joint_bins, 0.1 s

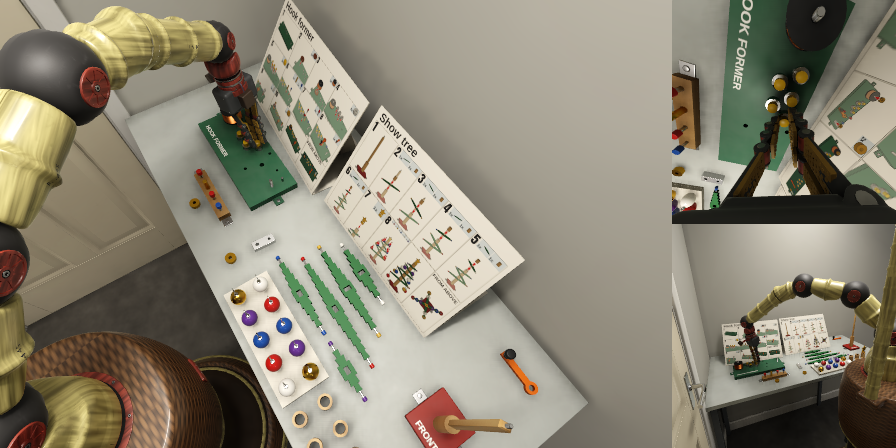R joints -34 46 24 56 -11 58 120, 662 369 58, 3 -17 -98, 98 18 0, 14. Torso joints 244. Base. Camera 350 -272 877, 32 33 -89, 73 -69 1

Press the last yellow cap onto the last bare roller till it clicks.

128 129 128 128 128 128 128 0 128 128 128 128
